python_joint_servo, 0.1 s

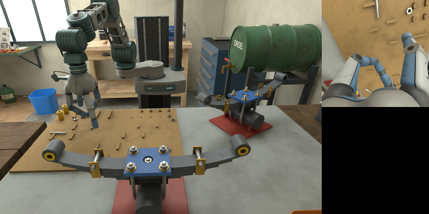R joints 61 -49 29 86 1 65 -135, 566 -236 127, 1 -1 -100, -54 84 -1, 0, tips 0 -9 153, 98 0 155, 0 9 154, -98 0 155. Torso joints 591. Base. Camera 1216 35 487, -89 1 -46, 2 100 -2
arm.servo_j([1.058, -0.853, 0.502, 1.501, 0.015, 1.132, -2.363])
arm.gripper.move(0.000)
arm.move_thumb(0.000, -0.009, 0.153)
arm.move_index(0.098, 0.000, 0.155)
arm.move_middle(0.000, 0.009, 0.154)
arm.move_ring(-0.098, 0.000, 0.155)
torso.move(0.591)
base.move(0.000, 0.000, 0.000)

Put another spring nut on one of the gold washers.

arm.servo_j([1.043, -0.943, 0.400, 1.617, -0.012, 1.122, -2.305])
arm.move_thumb(0.000, 0.013, 0.137)
arm.move_middle(0.000, -0.027, 0.121)
